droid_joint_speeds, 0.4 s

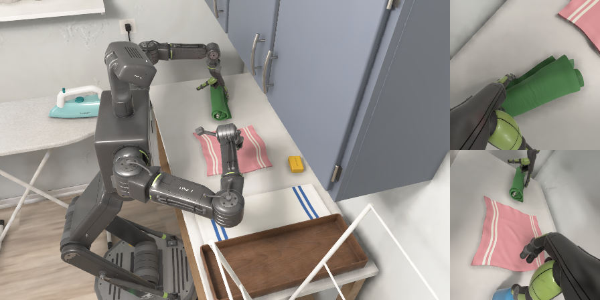R joints 88 31 -83 118 80 -61 20, 380 27 151, 0 -1 -100, 35 94 -1, 45, tips 15 17 124, 23 76 125, 6 77 125, -10 40 66, -21 39 60. L joints 74 85 -77 85 89 -84 7, 361 541 78, -54 -7 -84, -83 -11 55, 96, tips 11 16 121, 27 -144 96, 4 -154 101, -10 -40 66, -21 -39 59. Torso joints 424. Base. Camera 188 -1082 1228, 12 72 -68, 99 -13 4

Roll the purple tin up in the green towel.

[0.00, 0.00, 0.00, 0.00, 0.00, 0.00, 0.01, 0.53, 0.000, 0.000, 0.000, 0.000, 0.000, 0.000, 0.000, 0.000, 0.000, 0.000, 0.000, 0.000, 0.000, 0.000, 0.000, 0.10, 0.31, 0.17, 0.25, 0.08, -0.27, -0.06, 0.00, 0.000, 0.000, 0.000, 0.000, 0.000, 0.000, 0.000, 0.000, 0.000, 0.000, 0.000, 0.000, 0.000, 0.000, 0.000, 0.000, 0.000, 0.000, 0.000]
